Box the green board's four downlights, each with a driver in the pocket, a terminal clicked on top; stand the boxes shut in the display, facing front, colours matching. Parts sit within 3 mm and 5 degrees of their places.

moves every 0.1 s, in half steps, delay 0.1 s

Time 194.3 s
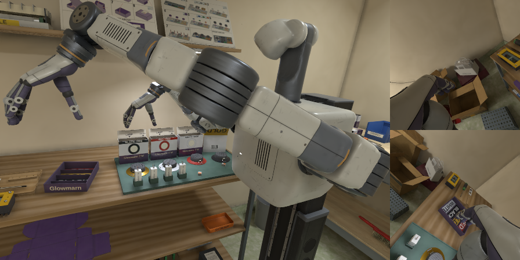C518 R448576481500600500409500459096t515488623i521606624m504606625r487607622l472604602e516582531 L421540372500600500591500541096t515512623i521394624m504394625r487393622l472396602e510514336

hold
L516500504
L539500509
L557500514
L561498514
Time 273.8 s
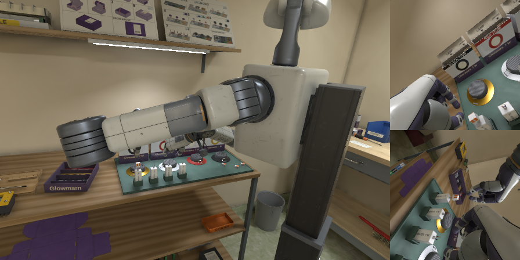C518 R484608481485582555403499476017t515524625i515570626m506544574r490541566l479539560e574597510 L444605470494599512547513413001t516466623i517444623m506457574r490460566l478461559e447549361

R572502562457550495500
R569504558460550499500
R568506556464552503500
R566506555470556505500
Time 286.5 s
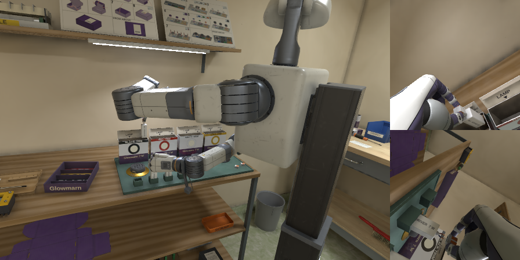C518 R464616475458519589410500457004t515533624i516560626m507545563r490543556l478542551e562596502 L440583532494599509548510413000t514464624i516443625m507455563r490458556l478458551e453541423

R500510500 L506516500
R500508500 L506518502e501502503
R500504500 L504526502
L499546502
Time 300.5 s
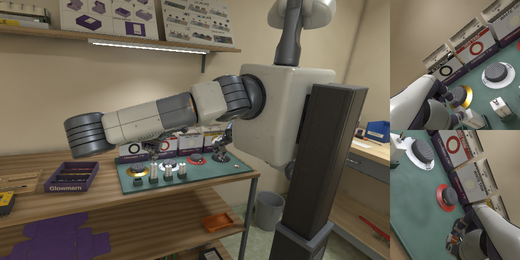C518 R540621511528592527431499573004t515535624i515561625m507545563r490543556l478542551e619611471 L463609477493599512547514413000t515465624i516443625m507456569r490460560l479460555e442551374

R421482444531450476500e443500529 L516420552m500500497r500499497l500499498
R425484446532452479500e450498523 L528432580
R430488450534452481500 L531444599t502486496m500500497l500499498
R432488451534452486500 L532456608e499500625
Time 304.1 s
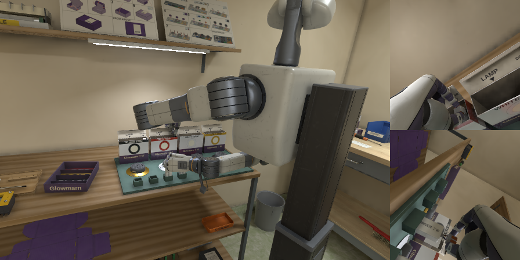C518 R480618482458519589409497458004t516534625i517561625m507545563r490543556l478542551e590605495 L478607549494599508549510414001t515465624i516443625m507455563r490457556l478458551e463556446

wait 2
Rt501507498i500493498 L500498500t501493498i501506498
R500500500t500499500i500499500 Lt499500500i500501500
Rt500498500i500502500 Lt500502500i500498500
Rt500496500i500504500 L500496500t500503500i499497500
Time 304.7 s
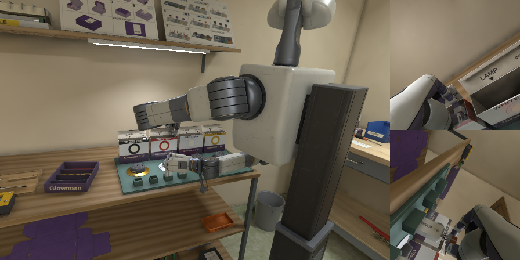C518 R480618482458519589409497458005t516533625i516562626m507545563r490543556l478542551e590605495 L478607549494599509549510414002t515465624i516442625m507455563r490457556l478458551e463556446

Rt500491500i500509500m500500502r500499502l500499501 L502480496i500497500
R502498496m500499506r500497503l501498505 L502464490i500498500
R512490475i499503500r500498506l500499503 L502458475i500498500m500501504r500501502l500500502
R529484456494500498500t499499500m499500506r500499504l501499505 L502462458r500502506l501502505
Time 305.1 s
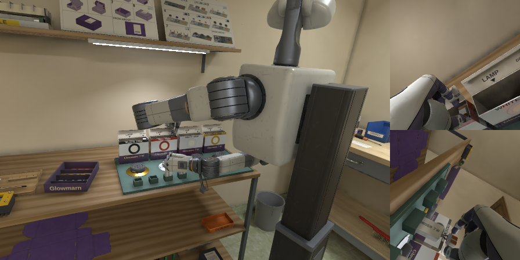C518 R480618482458519589409497458017t516525625i516570626m507545565r490541558l478541553e590605495 L478604549494599509549510414006t514468624i516439625m507455563r490457556l478458551e462555445

R553482465477504488500m499500505l501499504 L501470438t501501500m500502505r500501504l500501503e460488454
R572482493458508481500m500500502r500500502 L500476425502502501500m499500506r500503504l501502505e456490443
R581488524447512476500m500500502r500500502l500499502e555502518 L500488416t500501500r500502504e456498433
R578496542444514477500m500500502r500500502 L497498410m500499504e460504428
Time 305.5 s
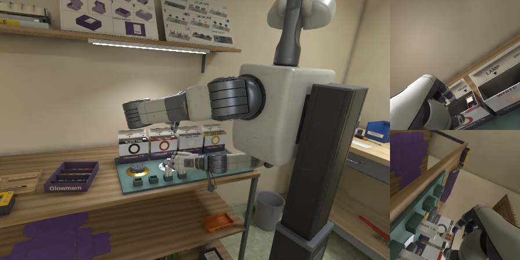C518 R489615476462534586408497460018t515524625i515570626m506544572r490540562l479539558e596607493 L478598538494599509549511414006t515469624i516438625m507457569r490459561l478460556e455553437

R570500550446520478500r500500502l500500501 L498506409501500498500m500500502l500500502e464504425
R566500550445524480500r500500502 L496508408m500500502r500499502
R563500547446528485500m500500501r500500502 L497508406500502500500
R563500547447534487500 L497506406
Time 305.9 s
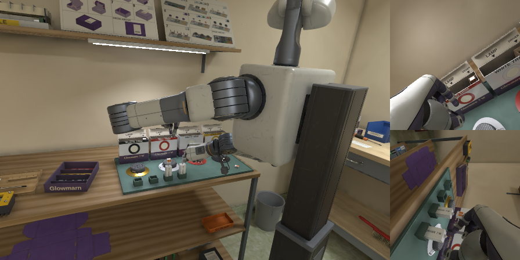C518 R504616484478568570404497473017t515524625i515569626m506544573r490540565l478539559e606606497 L478598520494599511549512414007t515469624i516438625m506457573r490461565l478461559e447553423

R563502547450538490500 L499506407500502500500
R561502546453542494500 L496506408
R561504546456544497500 L497508412502500501500
R557504545459548501500 L496508419
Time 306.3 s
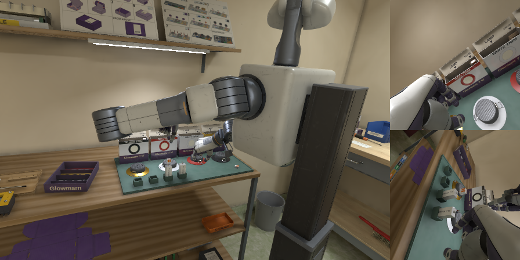C518 R517617492497589545400498497017t515524625i515569626m506544574r490540566l479539559e615606496 L477599502494599511548513413007t515469624i516438625m506457574r490460566l478461559e443554407

R557504545464550505500 L498512430500502500500e493492432
R558504543467554506500 L498518441e495492442
R557506540471556508500 L499526459e499498459
R556506538475556509500 L500528474
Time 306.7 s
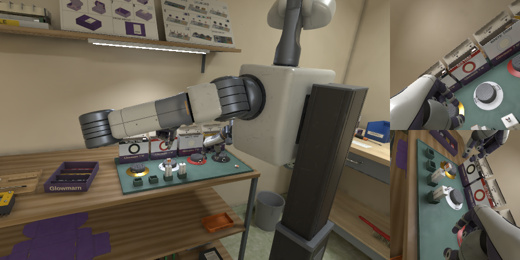C518 R529618500505598519405499531017t515524625i515569626m506544574r490540566l479539559e624606492 L476601488494599512547514413007t515469624i516438625m506457574r490460566l478461559e441553393

R553504539478556511500 L499518487
R554506537482558512500
R555506535486560514500e538498449 L500502500
R554506533488562513500e533500446
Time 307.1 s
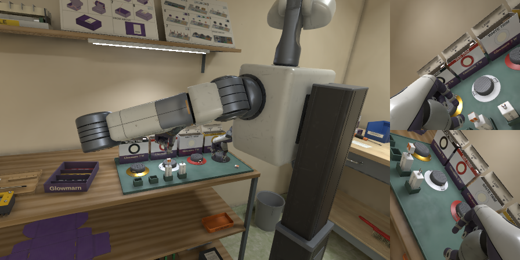C518 R540620506501600502423500564017t515524625i515569626m506544574r490540566l479539559e633606483 L476605484494599512547514413007t515469624i516438625m506457574r490460566l478461559e441554389

R553504534491560511500
R552504532494560510500
R552506532496562509500
R553506530497562507500
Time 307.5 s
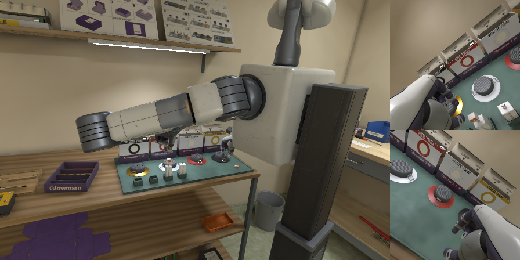C518 R550620513492600496456500590017t515524625i515569626m506544574r490540566l479539559e639606472 L476605484494599512547514413007t515469624i516438625m506457574r490460566l478461559e441554389

R553506530497564507500
R552506532500562506500
R554508533500562504500e483504461
R552510532501560503500e497500490
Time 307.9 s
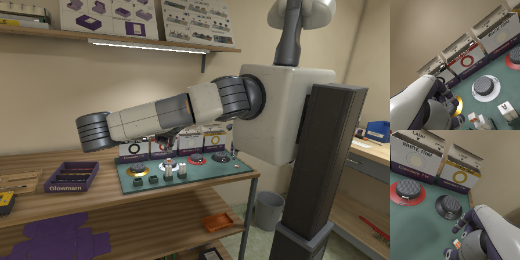C518 R560622519485599499497500600017t515524625i515569626m506544574r490540566l479539559e637607460 L476605484494599512547514413007t515469624i516438625m506457574r490460566l478461559e441554389

R545520527501552503500e503498499
R537528521501540503500
R521524511500522500500
hold
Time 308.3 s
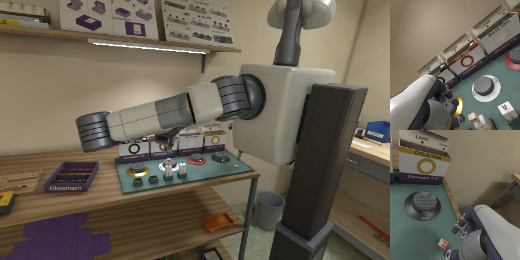C518 R569625524483598505532500595017t515524625i515569626m506544574r490540566l479539559e637607457 L476605484494599512547514413007t515469624i516438625m506457574r490460566l478461559e441554389

hold
hold
hold
R491528505 L510524497502496501500t500503500i499497500
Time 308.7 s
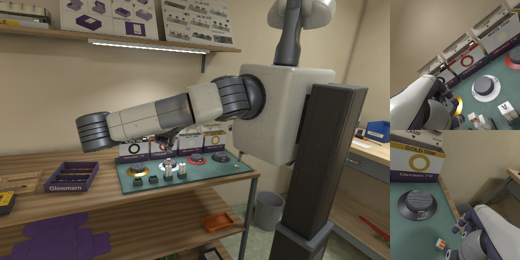C518 R570626525484599506535500594017t515524625i515569626m506544574r490540566l479539559e636607456 L476605484494599512547514413007t515469624i516438625m506457574r490460566l478461559e441554389

R484556507 L519548497502494501500
R485570505500498500500 L517558496500494500500t500502500
R493556501e511496494 L506546500i500499500
R500532500 L502528501
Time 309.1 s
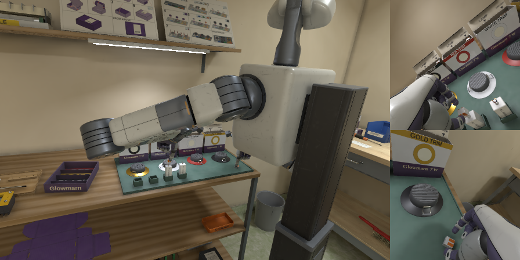C518 R568636526484599506535500594017t515524625i515569626m506544574r490540566l479539559e636607455 L479613484493599512550514414011t515472624i515435625m506456574r490460566l478461559e443559390

R502514501
hold
R500500500
Rt500500499
Rt500507500i500494500 Lt500495500i500504500
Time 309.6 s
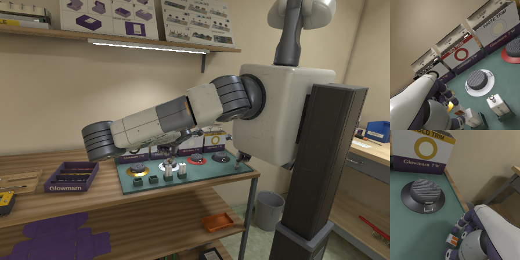C518 R568639526484599506535500594017t515524625i515569626m506544574r490540566l479539559e637607455 L479616484493599512550514415011t515472624i515435625m506456574r490460566l478461559e444561390

Rt500506500
Rt500505500i500493500 Li500505500
Rt500506500i500493500 Lt500496500i500505500
Rt500505500i501493500 Lt500496500i500505500
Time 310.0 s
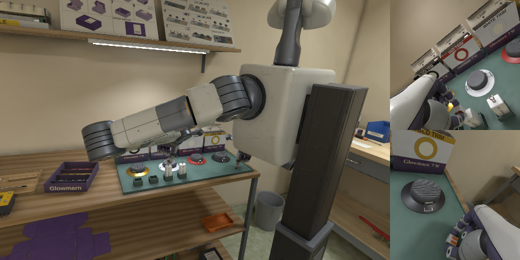C518 R568639526484599506534500594008t515530625i515563626m506544574r490540566l479539559e637607455 L479615484493599512550514414004t515467624i515440625m506456574r490460566l478461559e444561390

Rt500503500 Lt500496500i501505500
Rt500506498i501493498r500500499 Lt501497499i501504499
Rt501511496i502488495m500500497r500500497l500500498 Lt501492497i502509496m500500498r500500498l501500498
Rt501516495i502485494l501500497 Lt501487495i502514494m500500497r500500497
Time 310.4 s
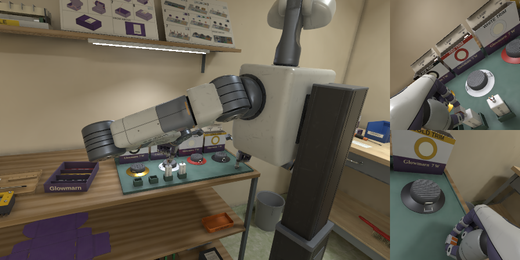C518 R568639526484598506534500594005t515532625i516560626m506544574r490540565l479539559e637607455 L479615484493599512550514414002t515466625i516442626m506456574r490460566l478461559e444561390

Rt502516495m500500497r500500497 Lt501486495m500500497l501500497
R500490500t502515495m500500497r500500497l501501497 L500500500500502500500m500500497r500500497
R500472500m500500497r500500497 L500500500500506500500m500500497r500500497l501500498
R487454495499490493500m500500497r500500497l500500498 L498504499500506500500m500500497l500500498
